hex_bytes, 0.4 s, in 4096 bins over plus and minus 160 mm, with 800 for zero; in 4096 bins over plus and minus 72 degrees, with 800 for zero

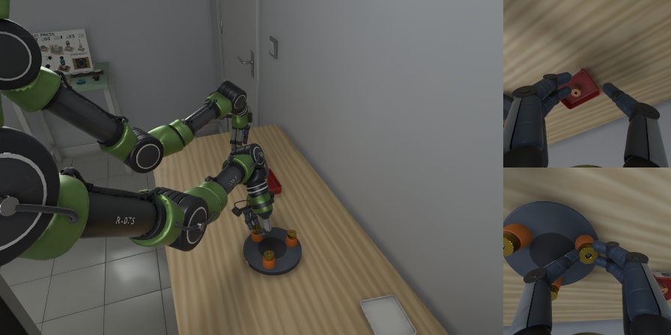R 2 753 743, -7 99 11, -57 -13 81, 15, tips 0 -17 143, 12 15 145, -12 15 144. L -49 668 1084, 0 100 0, 34 0 94, 45, tips 0 32 145, 12 -31 146, -12 -31 147. Base. Camera 817, -1 58 82, 100 2 0

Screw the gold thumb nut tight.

81480D7FC7FC739D92FEB800800800800800800800800800800800800800800800A33800800800800800800800800800800800800
